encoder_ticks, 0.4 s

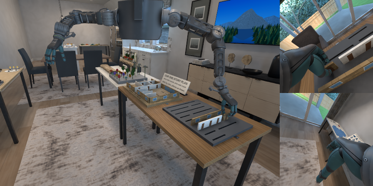R joints 78 110 -97 128 -116 39 -151, 391 -472 1207, 0 0 -100, 100 -1 0, 96, tips 15 -12 123, 21 106 124, 4 106 125, -13 107 122. L joints -21 74 -38 79 -22 -21 129, 296 649 887, 4 3 -100, -81 -59 -5, 24, tips 15 -27 124, 23 -67 125, 6 -66 126, -10 -40 66. Torso joints 618. Base. Camera 1232 196 1366, -92 -14 -37, -16 99 2
2938,3301,949,3502,733,2497,333,96,15,-12,123,21,106,124,4,106,125,-13,107,122,1812,2895,1617,2947,1802,1804,3521,24,15,-27,124,23,-67,125,6,-66,126,-10,-40,66,618,0,0,2048

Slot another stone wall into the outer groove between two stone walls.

2938,3302,950,3502,733,2496,332,96,15,-12,123,21,106,124,4,106,125,-13,107,122,1818,2879,1618,2932,1796,1808,3514,10,15,-34,124,23,-60,125,6,-56,125,-10,-40,66,618,0,0,2048
